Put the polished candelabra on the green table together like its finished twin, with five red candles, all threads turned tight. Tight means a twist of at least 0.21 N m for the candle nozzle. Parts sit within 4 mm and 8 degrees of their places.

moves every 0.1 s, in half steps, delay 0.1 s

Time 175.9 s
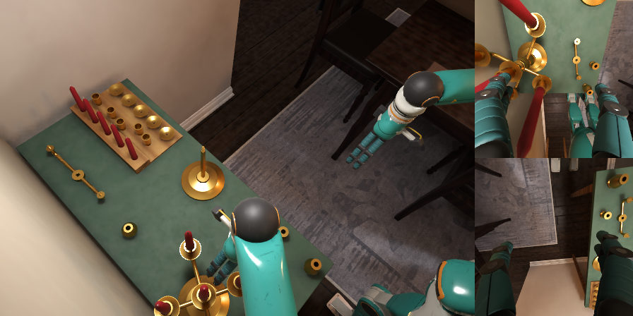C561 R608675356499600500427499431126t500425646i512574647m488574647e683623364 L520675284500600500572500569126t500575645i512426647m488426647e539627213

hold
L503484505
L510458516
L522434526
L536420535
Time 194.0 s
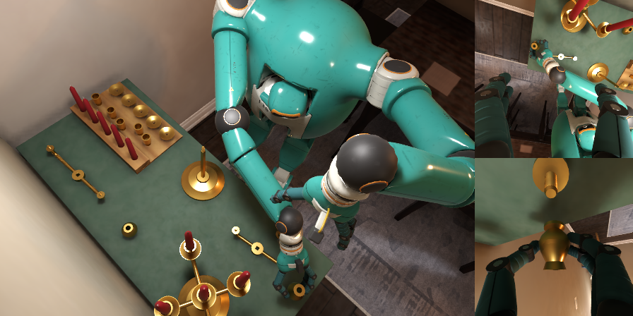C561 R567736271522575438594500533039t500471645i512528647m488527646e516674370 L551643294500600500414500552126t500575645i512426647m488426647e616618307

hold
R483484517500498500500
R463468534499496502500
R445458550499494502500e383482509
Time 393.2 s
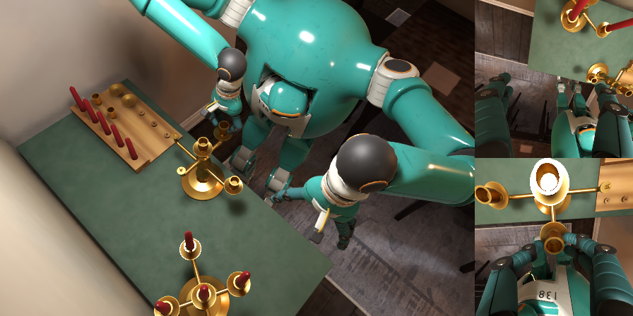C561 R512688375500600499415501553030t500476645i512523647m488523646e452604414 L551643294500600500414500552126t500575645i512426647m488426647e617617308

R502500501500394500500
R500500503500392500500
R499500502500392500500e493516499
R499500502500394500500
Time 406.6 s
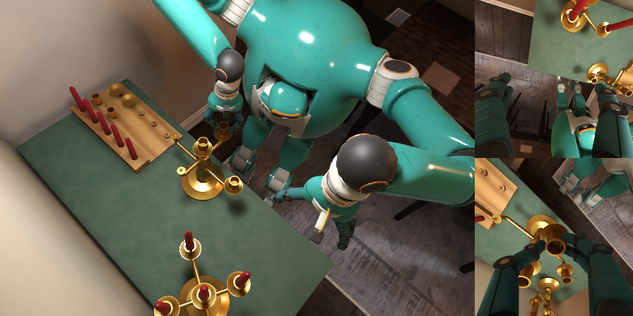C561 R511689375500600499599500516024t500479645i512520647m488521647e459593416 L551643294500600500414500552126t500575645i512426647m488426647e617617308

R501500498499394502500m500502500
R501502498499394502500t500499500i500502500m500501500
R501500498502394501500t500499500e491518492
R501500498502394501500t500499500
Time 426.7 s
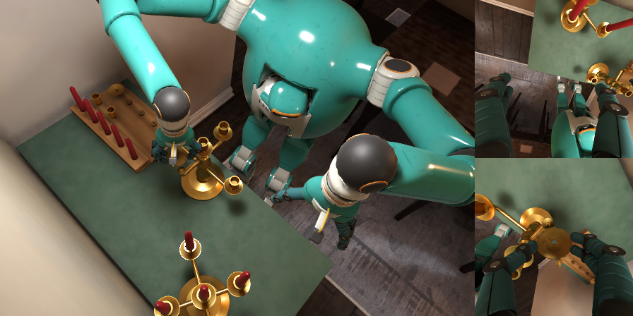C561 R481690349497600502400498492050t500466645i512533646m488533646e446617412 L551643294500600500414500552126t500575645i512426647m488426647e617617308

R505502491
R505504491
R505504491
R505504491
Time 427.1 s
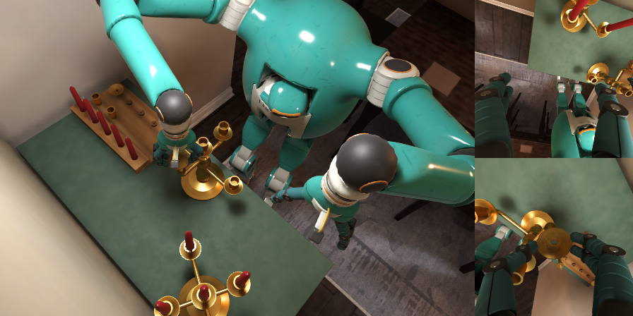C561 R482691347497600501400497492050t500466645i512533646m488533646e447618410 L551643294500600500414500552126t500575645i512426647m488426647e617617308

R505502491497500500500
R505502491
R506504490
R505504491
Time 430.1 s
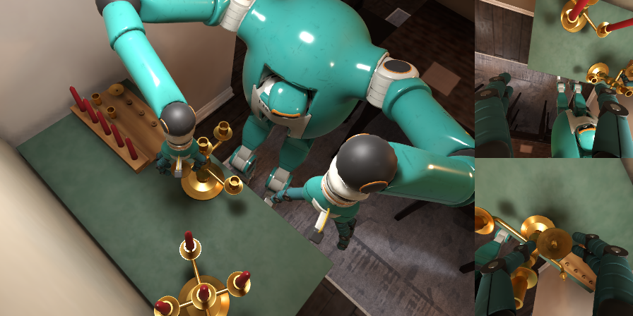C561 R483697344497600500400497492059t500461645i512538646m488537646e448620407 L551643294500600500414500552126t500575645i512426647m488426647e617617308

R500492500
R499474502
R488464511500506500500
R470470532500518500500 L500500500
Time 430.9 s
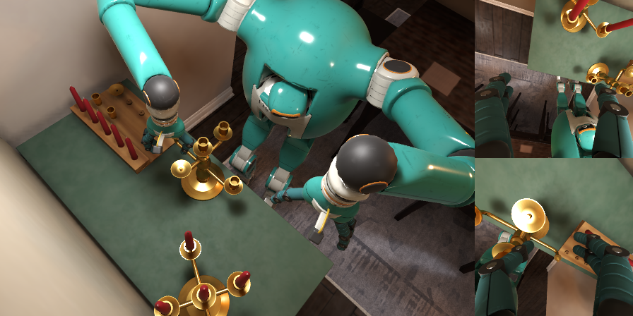C561 R471690360497600500402497517061t500460645i512538646m488538646e441617427 L551643294500600500414500552126t500575645i512426647m488426647e617617308

R447516588501536498500e482502600
R447518588500536500500
R447524588501536498500
R447528586501536498500
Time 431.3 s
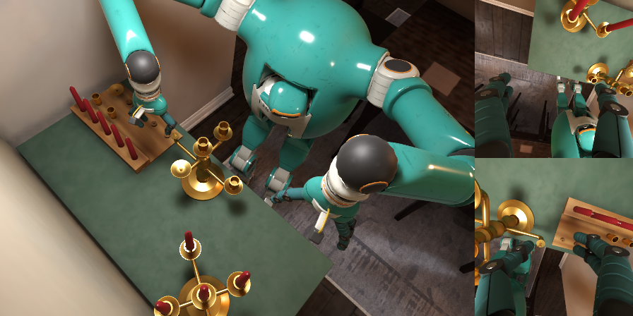C561 R459694379498600500410498543061t500460645i512538646m488538646e438619449 L551643294500600500414500552126t500575645i512426647m488426647e617617308

R446532583500536500500
R443534580500536500500
R443538577500538500500
R442540572500538500500
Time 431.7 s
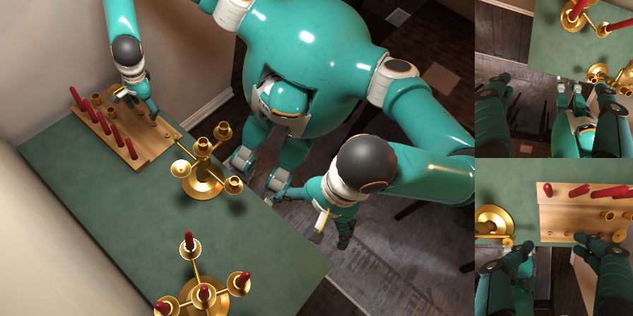C561 R446702397499600500426499567061t500460645i512538646m488538646e440623469 L551643294500600500414500552126t500575645i512426647m488426647e617617308

R441544568500536500500
R437548562500536500500
R434550557500536500500
R432552550500536500500
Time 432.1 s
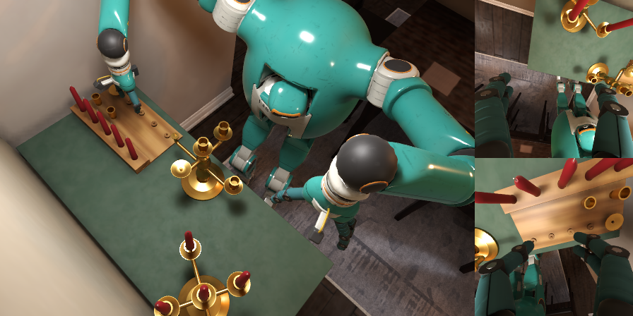C561 R432712411500600500447500585061t500460645i512538646m488538646e444625479 L551643294500600500414500552126t500575645i512426647m488426647e617617308

R433556540500536500500
R432558532500538500500
R435558521499536502500
R443556512500536503500
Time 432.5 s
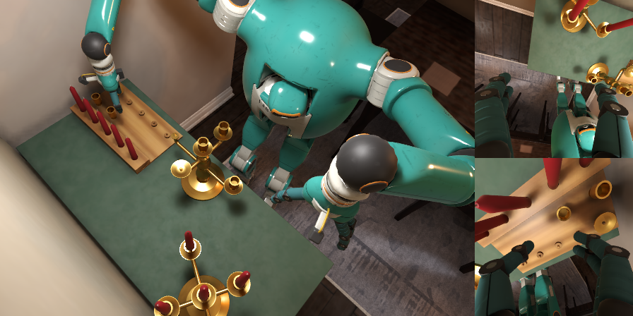C561 R419723418501600500469500595061t500460645i512538646m488538646e443626479 L551643294500600500414500552126t500575645i512426647m488426647e617617308

R456546505500532503500
R476532501500524500500
R492518501500514500500e496500486
R497506500e499494492
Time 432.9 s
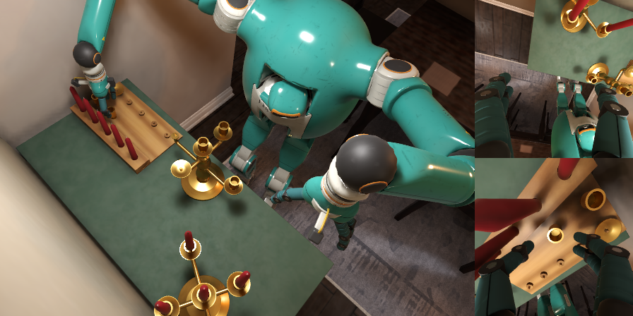C561 R411733419501600500491500600061t500460645i512538646m488538646e439629472 L551643294500600500414500552126t500575645i512426647m488426647e617617308

hold
R500500500
hold
R500508500t500508500i500495500m500495500
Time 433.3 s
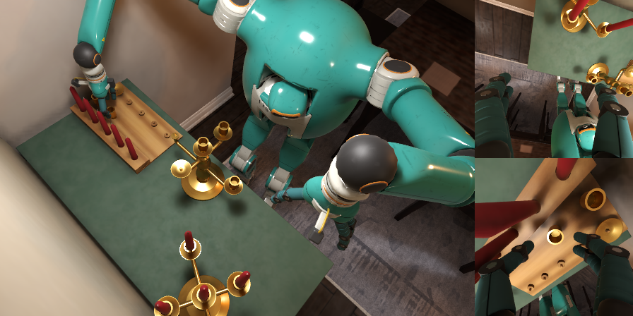C561 R411733419500600500491500600061t500460645i512538646m488538646e439629471 L551643294500600500414500552126t500575645i512426647m488426647e617617308

R497522500500502500500t500510500
R496532499t500505500i500495500
R498536499t500504500i500495500m500496500
R499530502i500495500m500496500
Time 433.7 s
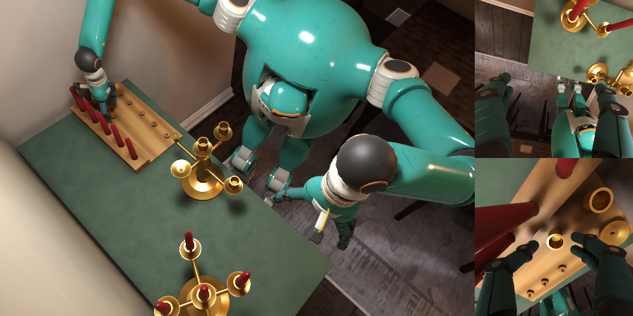C561 R411739419500600500492500600048t500468646i512533646m488533646e438630468 L551643294500600500414500552126t500575645i512426647m488426647e617617308

Rt500501500i500500501m500499500
Rt500504499i500498500m500498500
R500500500t500501500
Rt500503499
Rt500504500i500495500m500496500
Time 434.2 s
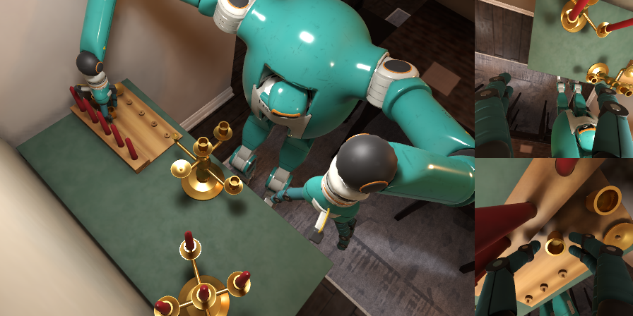C561 R410741419500600500492500600042t500471645i512530646m488530646e437631467 L551643294500600500414500552126t500575645i512426647m488426647e617617308

hold
Rt500504500i500495500m500496500
Rt500504500i500495500m500496500
Rt500504500i500495500m500496500
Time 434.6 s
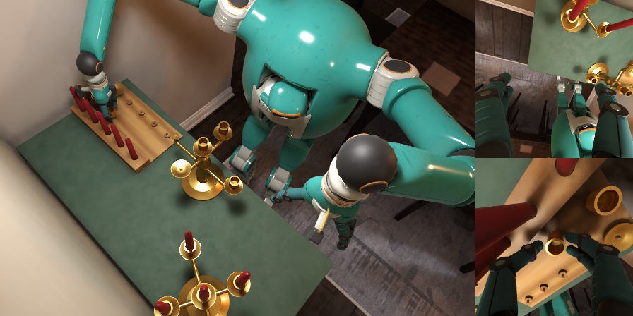C561 R410741419500600500492500600032t500476645i512524646m488526646e437631467 L551643294500600500414500552126t500575645i512426647m488426647e617617308

Rt500504500i500495500m500496500
Rt500504500i500495500m500496500
Rt500504500i500495500m500496500
Rt500499501i500501500m500496501
Ri500501499m500496500
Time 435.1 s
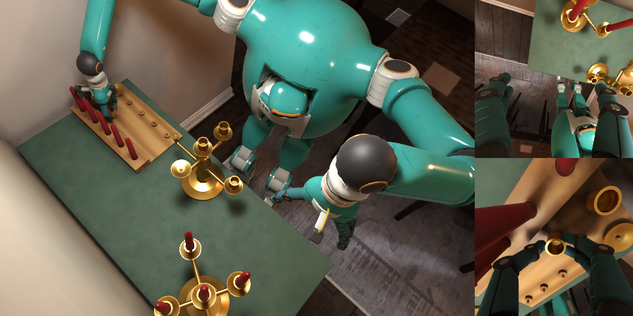C561 R410741419500600500492500600024t500480645i512520647m488521646e437631467 L551643294500600500414500552126t500575645i512426647m488426647e617617308

Rt500504499i500496499m500498500
Rt500509497i500492498m500496498
R501494498t500507498i500494499m500497499
R501480498i500494498m500496498
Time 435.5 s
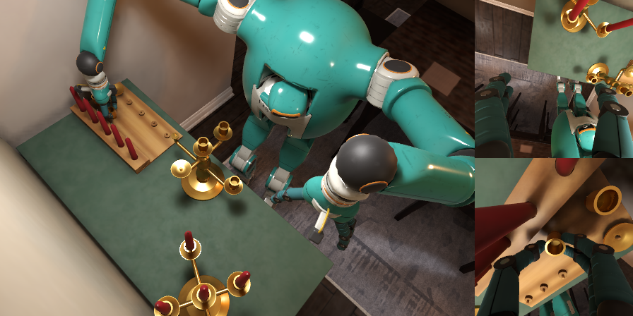C561 R411741419500600500492500600022t500481645i512519646m488520646e437631467 L551643294500600500414500552126t500575645i512426647m488426647e617617308

R500468500t500508497i500493498m500495498
R500464500m500494498
R498472499t500510496i500492497m500494498
R500488500t500511496i500491497m500493498
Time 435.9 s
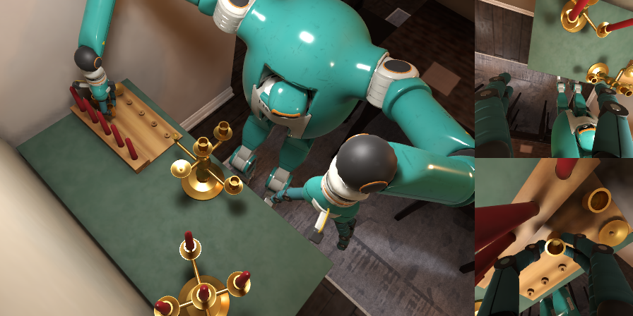C561 R411734419500600500492500600021t500481645i512519646m488520646e439629471 L551643294500600500414500552126t500575645i512426647m488426647e617617308

Rt500512496i500490497m500492498
Rt500511496
R500498500m500492497
R500492500500496503500i500489497
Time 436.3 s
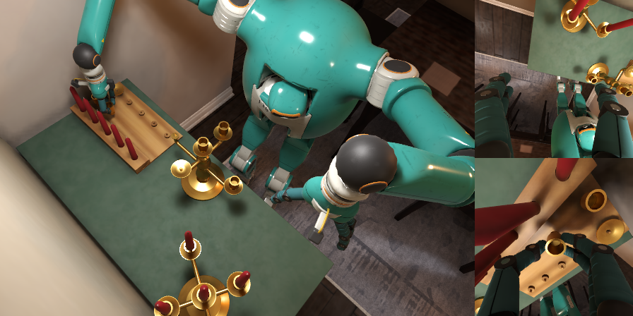C561 R411734419500600500492500600020t500482645i512519646m488520646e439629471 L551643294500600500414500552126t500575645i512426647m488426647e617617308

R500478500500490503500
R501458498500484500500
R503438497501474498500
R507424495501466498500
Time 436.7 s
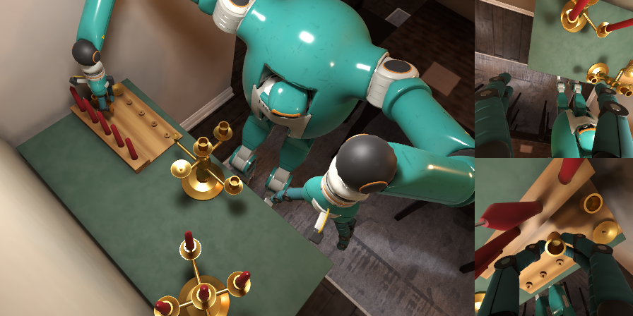C561 R411727419499600500482500598020t500482645i512518647m488519646e441627475 L551643294500600500414500552126t500575645i512426647m488426647e617617308

R511420491500464500500
R513420487500464500500
R516424484501462498500
R520428483501462498500
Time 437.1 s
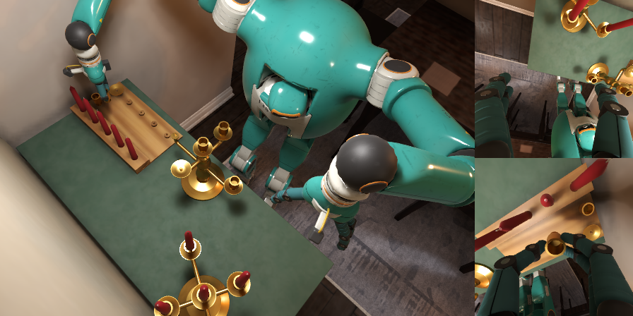C561 R413709417499600500456500590020t500482645i512518647m488519646e444625481 L551643294500600500414500552126t500575645i512426647m488426647e617617308

R522434480501462498500
R528438476500462500500
R532442472500462500500
R537448468501462498500
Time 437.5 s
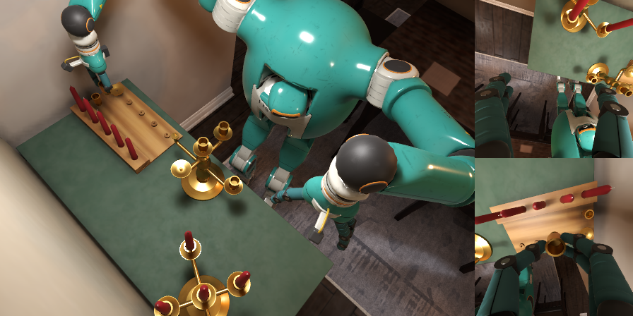C561 R419695412499600500432499573020t500482645i512518647m488519646e445624481 L551643294500600500414500552126t500575645i512426647m488426647e617617308

R541454464501464498500
R545460459500464500500
R551466454501462498500
R555472450501462498500
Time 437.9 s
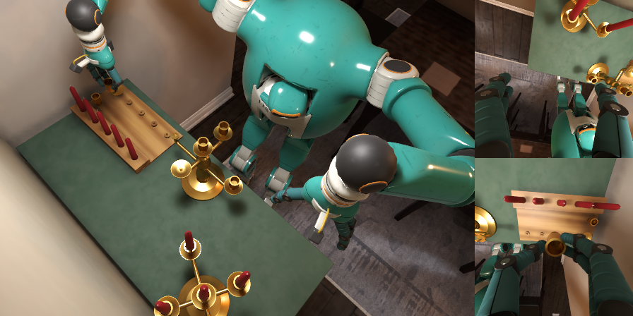C561 R427686405499600500416499554020t500482645i512518647m488519646e444623478 L551643294500600500414500552126t500575645i512426647m488426647e617617308

R559478445498462499500e489484454
R564484442498462499500
R567490436500462500500
R569498433501464498500i500489496m500493498
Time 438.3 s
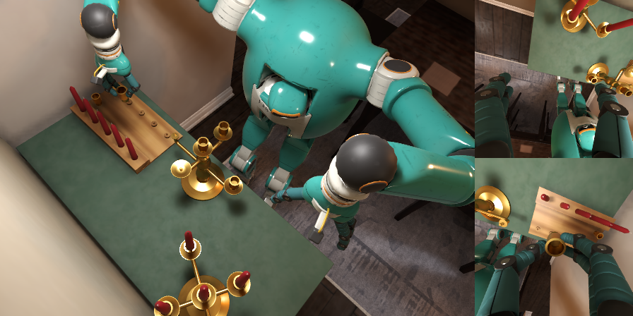C561 R442681391499600500403499524020t500482645i512518647m488519646e440619464 L551643294500600500414500552126t500575645i512426647m488426647e617617308

R572500430501464498500
R572502430500462500500e495484415
R569504430498462499500e502484413
R564504433498462499500e505488416
